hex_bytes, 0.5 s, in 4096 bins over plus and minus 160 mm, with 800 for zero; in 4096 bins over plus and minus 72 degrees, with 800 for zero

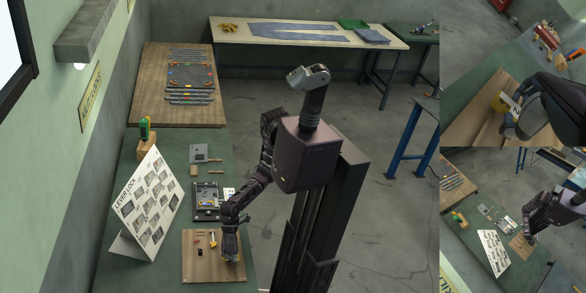R 136 1247 991, 0 100 0, 8 0 -100, 13, tips 14 21 91, 15 56 92, 6 37 55, -8 34 50, -18 34 45. Base. Camera 1270, 4 58 81, 100 -7 0

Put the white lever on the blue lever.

6A62906937FA81A7E0FFF80080080080080080080080D7EE800800800800800800800800800
